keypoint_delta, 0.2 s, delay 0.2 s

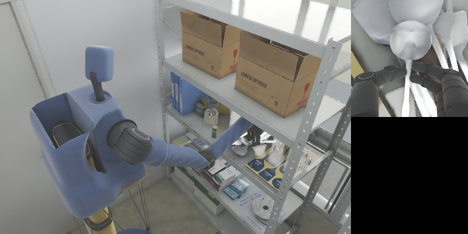R 510 1347 1416, -12 99 0, -16 -2 99, 6, tips 0 -17 158, 15 14 160, -15 11 160. Base. Camera 2371, -2 62 79, 100 3 0

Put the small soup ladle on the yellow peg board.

R498487500502500507504500494t500504499i500497499m500498499 B500500500
